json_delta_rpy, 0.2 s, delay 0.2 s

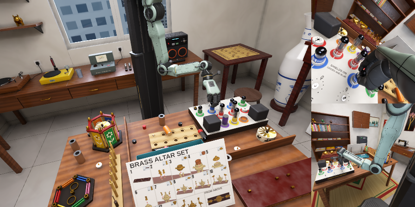R 575 97 127, 5 -6 -100, 89 -44 7, 17, tips 19 38 148, 31 74 150, 8 76 149, -13 51 67. Base. Camera 1174 -711 818, -71 42 -56, 57 82 -10

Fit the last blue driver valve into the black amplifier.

{"arm": {"position": {"x": -0.1, "y": -0.1, "z": -1.2}, "grip": 0.02}}
